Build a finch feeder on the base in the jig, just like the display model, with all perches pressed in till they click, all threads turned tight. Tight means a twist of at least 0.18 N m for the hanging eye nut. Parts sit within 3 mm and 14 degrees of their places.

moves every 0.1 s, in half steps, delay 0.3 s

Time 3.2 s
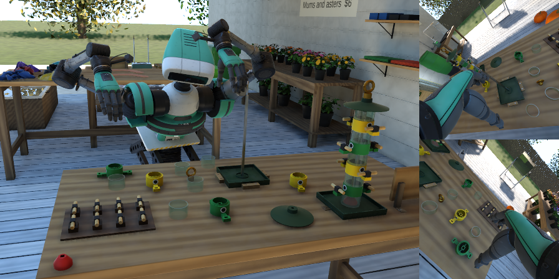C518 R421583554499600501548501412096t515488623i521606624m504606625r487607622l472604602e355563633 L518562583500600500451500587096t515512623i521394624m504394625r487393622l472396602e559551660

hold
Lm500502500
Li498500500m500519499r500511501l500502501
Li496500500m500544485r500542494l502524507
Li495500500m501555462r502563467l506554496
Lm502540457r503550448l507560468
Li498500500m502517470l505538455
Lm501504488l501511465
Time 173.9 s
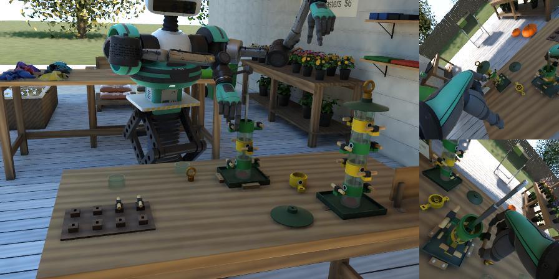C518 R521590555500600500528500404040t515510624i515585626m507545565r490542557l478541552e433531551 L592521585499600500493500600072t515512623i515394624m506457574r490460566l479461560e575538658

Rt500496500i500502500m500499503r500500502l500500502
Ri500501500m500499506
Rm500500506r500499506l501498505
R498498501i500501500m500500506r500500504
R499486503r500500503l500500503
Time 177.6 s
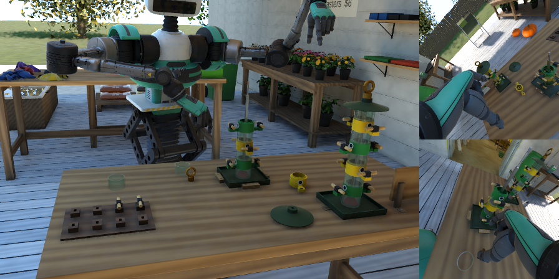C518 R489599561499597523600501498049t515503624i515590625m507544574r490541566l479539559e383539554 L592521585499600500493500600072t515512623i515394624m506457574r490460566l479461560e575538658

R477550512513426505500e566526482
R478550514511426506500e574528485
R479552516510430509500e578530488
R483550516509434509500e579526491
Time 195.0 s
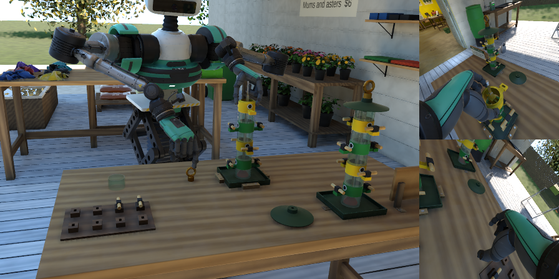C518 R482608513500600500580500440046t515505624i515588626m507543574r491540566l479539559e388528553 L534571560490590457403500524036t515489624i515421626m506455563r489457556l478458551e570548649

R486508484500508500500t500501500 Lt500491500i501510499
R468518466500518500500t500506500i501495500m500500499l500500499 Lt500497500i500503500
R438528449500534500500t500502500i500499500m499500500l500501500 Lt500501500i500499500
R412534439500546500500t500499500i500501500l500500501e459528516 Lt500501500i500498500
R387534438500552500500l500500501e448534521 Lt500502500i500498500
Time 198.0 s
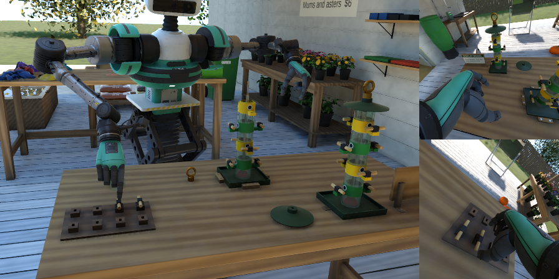C518 R438623492500600500527500404045t515505625i515588626m506543574r491540566l479539560e369537562 L581571601468590469431500572047t515495624i515411626m506456574r490460566l479461559e569533718

R500538500t500502500i500499500
R501520502500500500500t500504500i500497500
hold
Rt500504500i500497500
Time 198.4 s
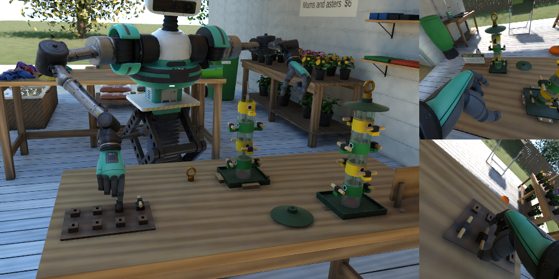C518 R438631492499600500527500404045t515505625i515588626m506543574r491540566l479539560e372540560 L581571600468590469431500572047t515495624i515411626m506456574r490460566l479461559e569533718

Rt500504500i500496500
hold
Rt500501500i500499500
Rt500506500i500495500m501500498r499500498l500501498
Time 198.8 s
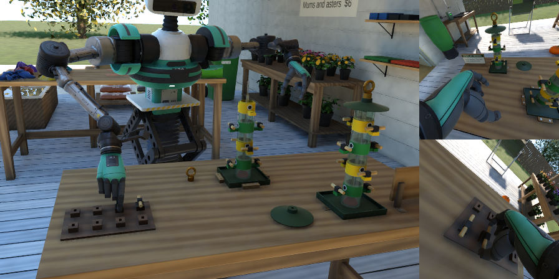C518 R438632492500600500527500404040t515509625i515585626m506543574r491540566l479539560e373540560 L581571601468590469431500572047t515495624i515411626m506456574r490460566l479461559e569533718

R500498500i500494500m501500497r499500497l501500497
R500492500t500507500i500493500l501500497
R500484500m500500497r500500497l501500498e496490502
R500476500m500500497r500500497l501500498e495486502
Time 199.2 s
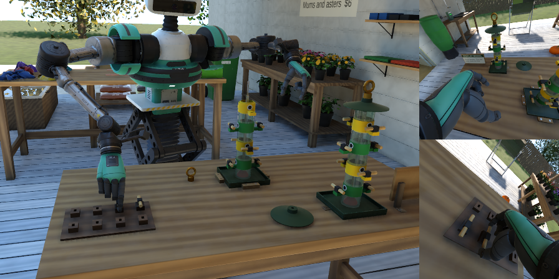C518 R438632492500600500527500404038t515510625i515584626m506543572r490540564l479539558e373540560 L581571601468590469431500572047t515495624i515411626m506456574r490460566l479461559e569533718

R503470503500496500500m500500497l500500498
R517464514500490500500m500500497r500501497l500500498
R536456528500484500500
R558446542500474500500m500500497r500501498l500501498
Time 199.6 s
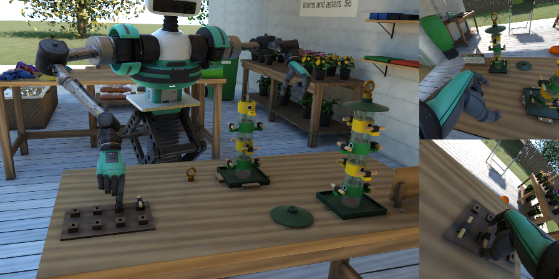C518 R438628492500600500528500404038t515510625i515583626m507543569r490540561l479539555e371538561 L581571601468590469431500572047t515495624i515411626m506456574r490460566l479461559e569534718

R575436552500466500500
R589430557501460502500
R595428556501456502500m500501499r500501499l500501499e519476487
R597428556502452499500e526472484
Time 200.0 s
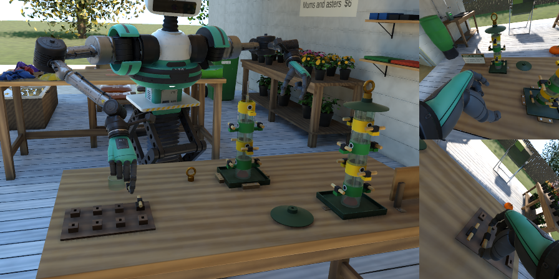C518 R449617500500600500543500410038t515510625i515583626m507543565r490541558l478540553e370536562 L581571601468590469431500572047t515495624i515411626m506456574r490460566l479461559e569534718

R597430556502452499500e533472481
R599432555500450500500e542472477
R600432552500450500500e550472476
R601432550502450499500e555472476
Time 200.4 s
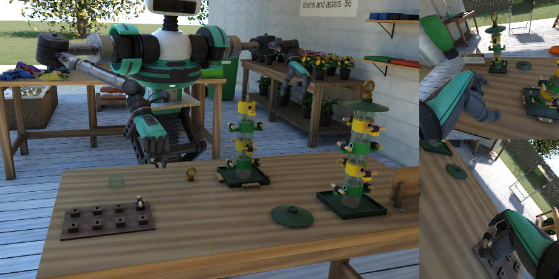C518 R468603511499600500570500429039t515510625i515583626m507544564r490542557l478541552e375531559 L581571601468590469431500572047t515495624i515411626m506456574r490460566l479461559e569533718

R603430551502450499500e564474476
R602436553500450500500e571478477
R603434551499450498500e577476481
R603438551500452500500e585480484
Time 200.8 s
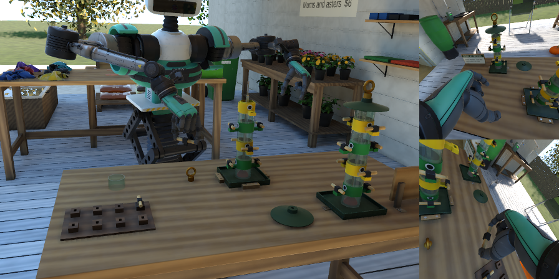C518 R489589522499600500591501458039t515510625i515583626m507544564r490542557l478541552e387525553 L581571601468590469431500572047t515495624i515411626m506456574r490460566l479461559e569534718

R604440552502454499500e593488487
R606444556502456499500e602492492
R607446553499458498500e605494500
R600458554499462498500e605496506
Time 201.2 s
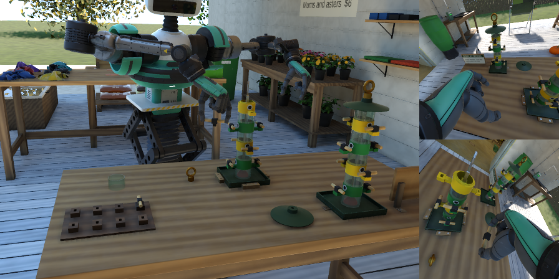C518 R511576532499600500600501491039t515510625i515583626m507544564r490542557l478541552e405521550 L581571601468590469431500572047t515495624i515411626m506456574r490460566l479461559e569533718

R588468551500468500500
R563488540500476500500
R540502526499484498500
R516508512499492498500
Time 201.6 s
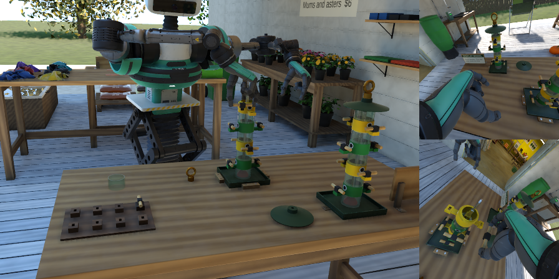C518 R532567543499600500598501519039t515510625i515583626m507544564r490542557l478541552e426520551 L581571601468590469431500572047t515495624i515411626m506456574r490460566l479461559e569534718

hold
R499500498
hold
hold
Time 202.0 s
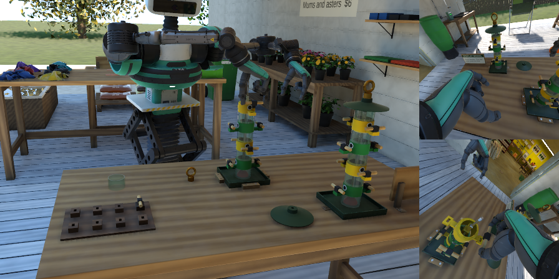C518 R537567547500600499596500526039t515510625i515583626m507544564r490542557l478541552e432522552 L581571601468590469431500572047t515495624i515411626m506456574r490460566l479461559e569534718

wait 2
R498502501502500499500
R496506500503500501500
R496510500503500503500
R496510500505500502500
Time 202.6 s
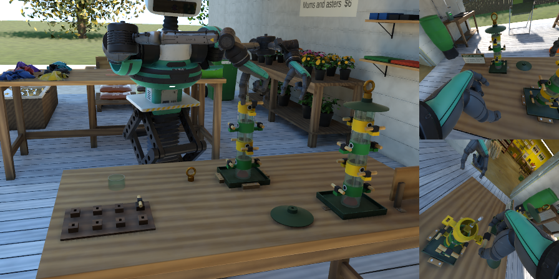C518 R537568547500600500596500526039t515510625i515583626m507544564r490542557l478541552e432522552 L581571601468590469431500572047t515495624i515411626m506456574r490460566l479461559e569534718

R496510502
R498510501
R500510500
R500510500
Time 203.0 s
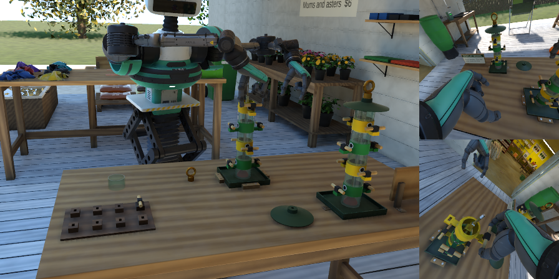C518 R536570547499600503596500526039t515510625i515583626m507544564r490542557l478541552e432524551 L581571601468590469431500572047t515495624i515411626m506456574r490460566l479461559e569534718

R500510500
R500510500
hold
hold
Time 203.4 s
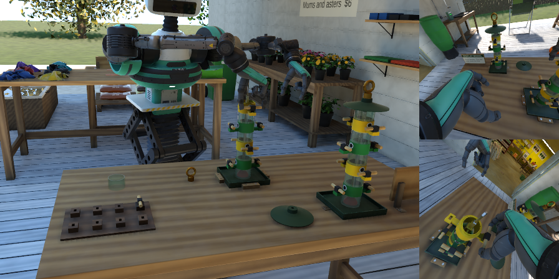C518 R536572547499600503596500526039t515510625i515583626m507544564r490542557l478541552e432525551 L581571601468590469431500572047t515495624i515411626m506456574r490460566l479461559e569534718

hold
Rt501504500i501496500
Rt500501500i500499500
Rt500499500i500501500
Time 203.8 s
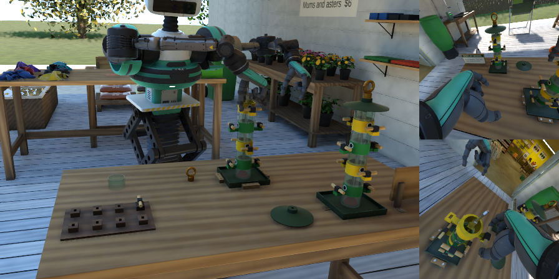C518 R536573547499600503596500526039t515510625i515583626m507544564r490542557l478541552e432525551 L581571601468590469431500572047t515495624i515411626m506456574r490460566l479461559e569534718

Rt500498500i500502500
Rt500498500i500502500
R498500501t500497500i500503500
Rm500500502r500500502l500500502
Rt500498500i500502500m500499506l501498503
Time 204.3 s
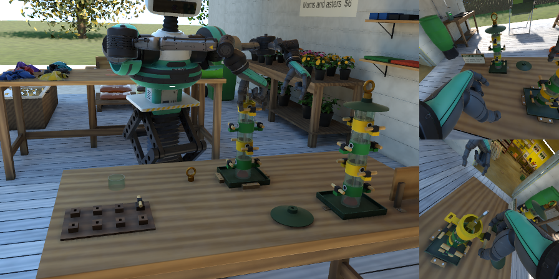C518 R536573547499600503596500526041t515509625i515585626m507544564r490542557l478541552e432525551 L581571601468590469431500572047t515495624i515411626m506456574r490460566l479461559e569534718

R500494500t500498500m500499507r500498506l501498503
R500480500m500500506l500499502
R490470498m500500504r500500504l500500502
R467474490r500500502e470482496
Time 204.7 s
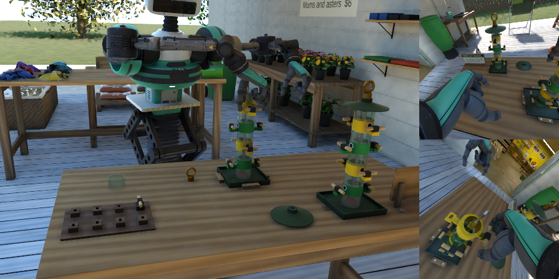C518 R536573547499600503596500526045t515506625i515588626m507544568r490542559l478540554e432525551 L581571601468590469431500572047t515495624i515411626m506456574r490460566l479461559e569534718

R446488482r500500502l500500502
R444500481m500500501
R456510484l500500502
R476520491r500500501
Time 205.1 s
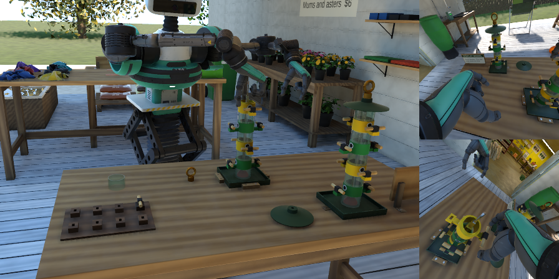C518 R532568546499600503596500526046t515505625i515588626m506543573r490541564l478539557e426522550 L581571601468590469431500572047t515495624i515411626m506456574r490460566l479461559e569534718

R490526498l501500501
R496532500l501500501
R497538499i501500500
R497538499i501499500
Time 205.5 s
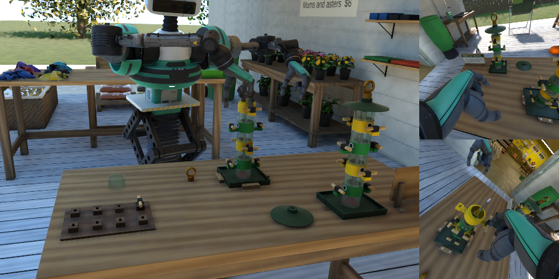C518 R524570543500600503597499526046t515505625i515589626m506543574r490540566l478539559e420524549 L581571601468590469431500572047t515495624i515411626m506456574r490460566l479461559e569534718

hold
hold
Ri502497501
R502526499i502496501
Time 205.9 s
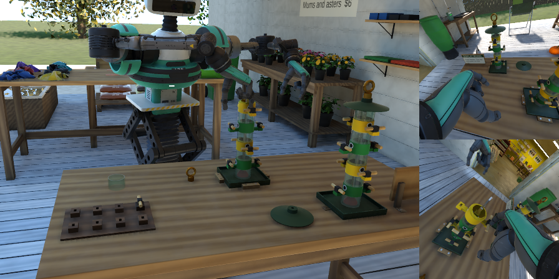C518 R524571543504600503596496526048t515505625i514591625m506543574r490540566l479539559e418526549 L581571601468590469431500572047t515495624i515411626m506456574r490460566l479461559e569534718

R507502501
R512480503499500512500t500498500i501496501e523474507
R510468502497504508500t500503500i500493501m500500499r500500499l500500499
R493466494495512504500t500506500i500492500m500500497r500500497l500500497
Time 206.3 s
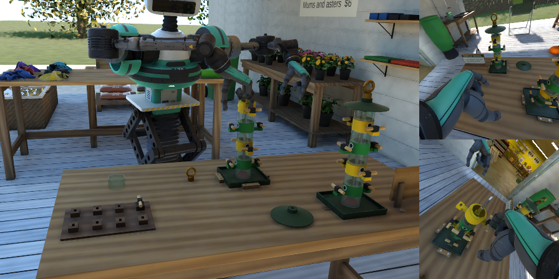C518 R524571543504600504596496526047t515505625i515591625m506543574r490540566l479539559e419526549 L581571601468590469431500572047t515495624i515411626m506456574r490460566l479461559e569534718

R463484477494526501500t500501500i500502500m500500499r500500499l500499500
R439502455491542500500i500505500m500500501r500500501l500500501
R421524439487558499500e414476508
R413542436486568502500
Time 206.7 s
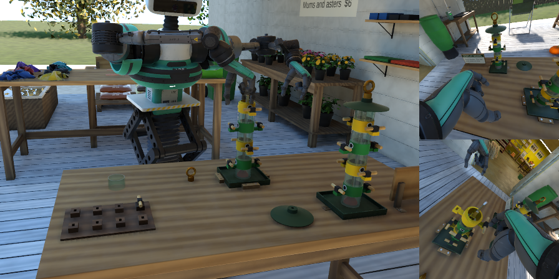C518 R524566542499600502598500520040t515508625i515582626m506543572r490540564l479539558e417521549 L582571601468590469431500572047t515495624i515411626m506456574r490460566l479461559e569534718

R410554439486570502500
R411560441486570504500
R411566441487570506500
R411572441488568507500e469512505
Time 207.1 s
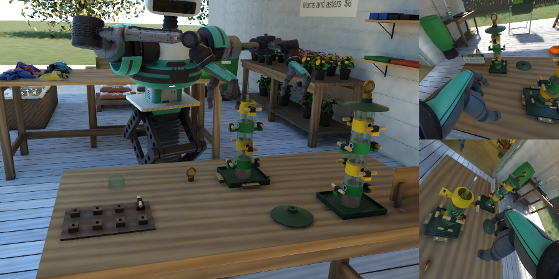C518 R508572530498600493598500479045t515506625i515588626m506543574r490540566l479539559e400517551 L581571600468590469431500572047t515495624i515411626m506456574r490460566l479461559e569534718

R411576441489564509500e481514502
R411578443490560511500e490520498
R410580446491554510500e494524496
R410584446493548510500
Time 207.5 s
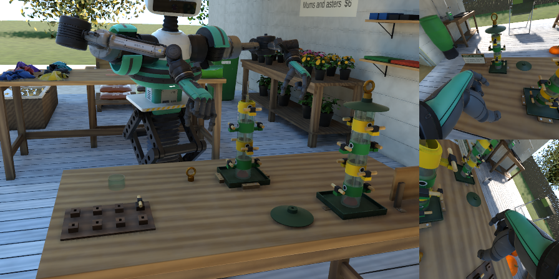C518 R489586518490599487577500436045t515506625i515588626m506543574r490540566l479539559e392520553 L581571601468590469431500572047t515495624i515411626m506456574r490460566l479461559e569534718

R412584445495542509500e488548497
R414586448497536508500
R418584453497530508500
R432578460498524505500
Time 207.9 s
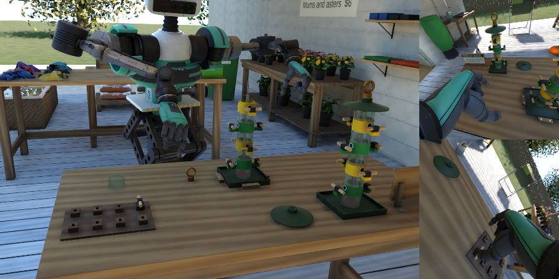C518 R470602507478597488548500412045t515506625i515588626m506543574r490540566l479539559e389526552 L581571601468590469431500572047t515495624i515411626m506456574r490460566l479461559e569534718

R456562474497516503500
R478544486499510503500e504530498
R491522495
hold
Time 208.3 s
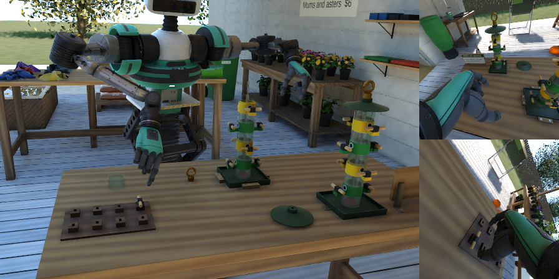C518 R454619498472596492530500404045t515506625i515588626m506543574r490540566l479539559e388534552 L581571601468590469431500572047t515495624i515411626m506456574r490460566l479461559e569533718

hold
hold
hold
hold
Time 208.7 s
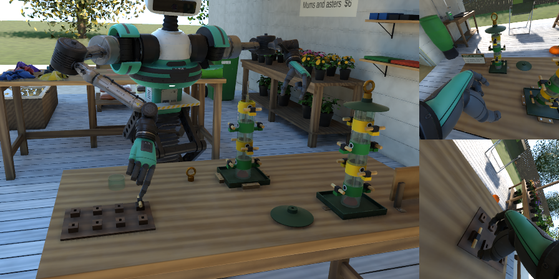C518 R452623497471595492527500404045t515506625i515588626m506543574r490540566l479539559e389536552 L581571601468590469431500572047t515495624i515411626m506456574r490460566l479461559e569533718

hold
R501522497499500498500
R501546497
R499552498
R500538500t500501500i500498500
R500520500t500503500i500496500
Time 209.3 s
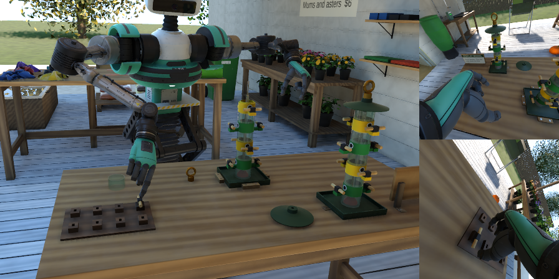C518 R452626496472596492527500404045t515506625i515588626m506543574r490540566l479539559e390538551 L581571601468590469431500572047t515495624i515411626m506456574r490460566l479461559e569533718

hold
R500500500t500503500i500496500
Ri500496500
Rt500503500i500496500
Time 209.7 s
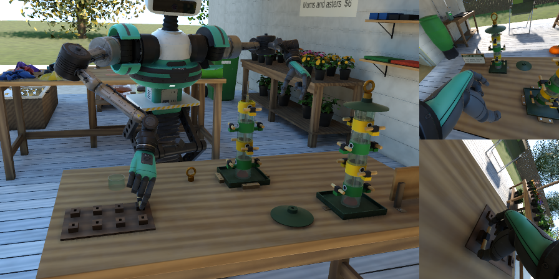C518 R452633496472596492527500404042t515507625i515586626m506543574r490540566l479539559e392541551 L581571601468590469431500572047t515495624i515411626m506456574r490460566l479461559e569533718

Rt500501500i500498500
Rt500506500i500494500m500500498r500500498l500500498
Rm500500497r500500497
R500492500t500507500i500493500m500500497l501500497
R500484500m500500497r500500497
R500470500500498500500m500500497r500500497l501501498
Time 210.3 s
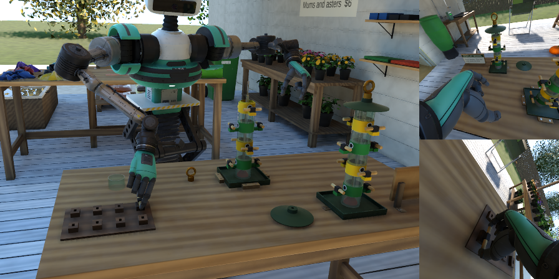C518 R453633496472596492527500404039t515509625i515582626m506543572r490540564l478539558e392541551 L581571601468590469431500572047t515495624i515411626m506456574r490460566l479461559e569533718

R501454502500496500500i501494499m500500497r500500497l500500498e482478504
R502430505500492500500e473470508
R508410514500486500500t501507499m500500497r500501498l500500498e466466513
R518390525500478500500e460462518
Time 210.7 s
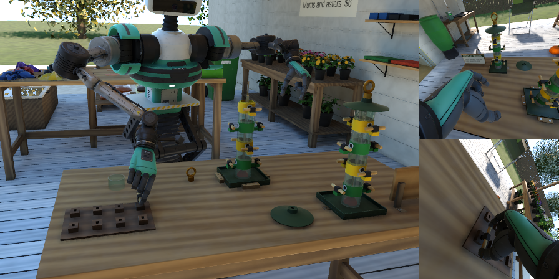C518 R453627496472596491528500404039t515509625i515582626m507544568r490540561l479540555e389538552 L581571601468590469431500572047t515495624i515411626m506456574r490460566l479461559e569533718

R527386541500472500500e464462518
R540390555501466502500m500501498r499501498l500501499
R548396564501464502500
R555408574501462502500
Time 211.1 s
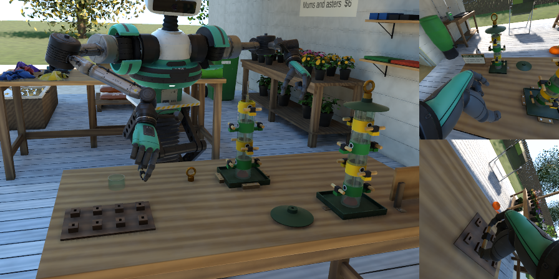C518 R456606501474596487542499409039t515509624i515582625m507544566r490541559l479540553e382531555 L581571601468590469431500572047t515495624i515411626m506456574r490460566l479461559e569533718

R561416583500460500500
R566424589502458499500
R567430593502456499500e517468499
R571438596501456502500
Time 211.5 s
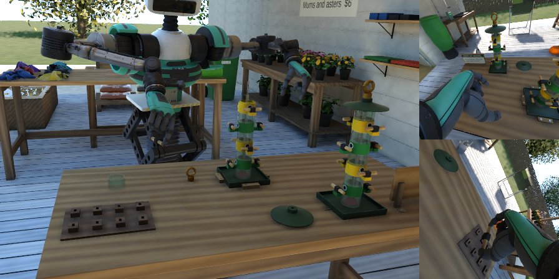C518 R467587515478595480565499424039t515509624i515582625m507545564r490542557l478541552e379526557 L581571601468590469431500572047t515495624i515411626m506456574r490460566l479461559e569533718

R573446597501456502500
R576452598502454499500
R576456598502454499500e546466491
R578460597502454499500e555464491
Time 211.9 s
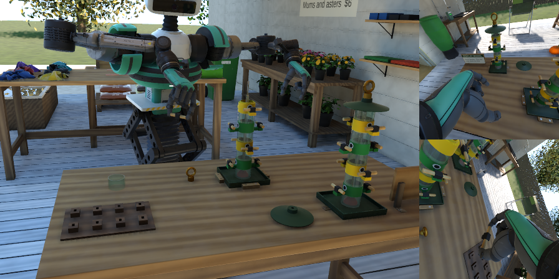C518 R482573534484595474585500447039t515509624i515582625m507545564r490542557l478541552e384520556 L581571601468590469431500572047t515495624i515411626m506456574r490460566l479461559e569533718

R580464598502456499500e568466492
R584470596502456499500e575474491
R590474594500458500500e584474493
R593484588502458499500e592482496
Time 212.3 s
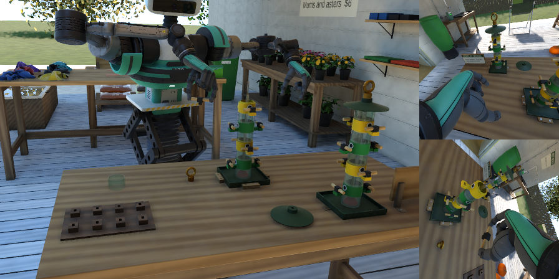C518 R498565554493595471597500477039t515509624i515582625m507545564r490542557l478541552e395513554 L581571601468590469431500572047t515495624i515411626m506456574r490460566l479461559e569534718

R595492576502460499500e594490500
R589508548501464497500e579502500
R574524520501468497500e567520499
R551532493501476497500
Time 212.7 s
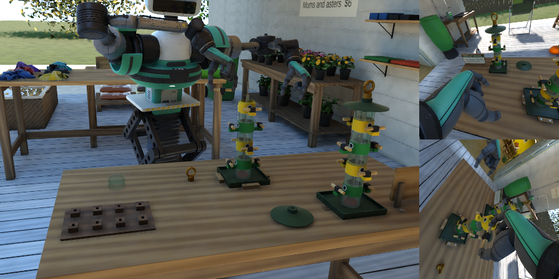C518 R518561572502596471600501507039t515509624i515582625m507545564r490542557l478541552e414508553 L581571601468590469431500572047t515495624i515411626m506456574r490460566l479461559e569533718

R527532477501482497500
R509522481
R502508490500496500500
hold
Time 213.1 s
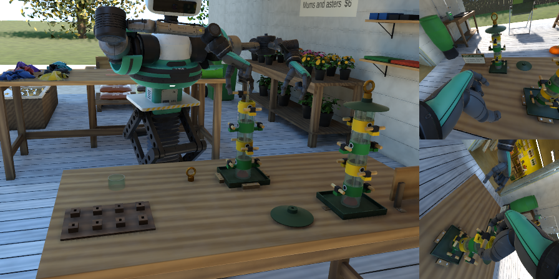C518 R529567573508596472597500525039t515509624i515582625m507545564r490542557l478541552e423513552 L581571601468590469431500572047t515495624i515411626m506456574r490460566l479461559e569533718

hold
hold
hold
hold
